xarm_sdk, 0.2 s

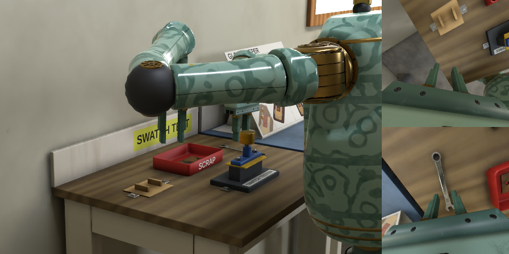R 493 -250 907, 1 1 -100, 18 98 1, 30. L 398 236 1024, 1 1 -100, -64 -77 -1, 30. Base. Camera -387 1345 1387, 54 -81 -24, -83 -56 1
right.set_servo_cartesian([492.7, -249.9, 906.9, 179.5, 0.5, 169.9])
right.set_gripper_position(233)
left.set_servo_cartesian([397.9, 236.1, 1023.6, -179.3, 0.0, -39.4])
left.set_gripper_position(233)
base.move(0.0, 0.0, 0.0)

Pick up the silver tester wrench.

right.set_servo_cartesian([490.3, -250.8, 883.4, 179.5, 0.4, 170.4])
left.set_servo_cartesian([397.9, 236.2, 1023.6, -179.3, 0.0, -39.4])
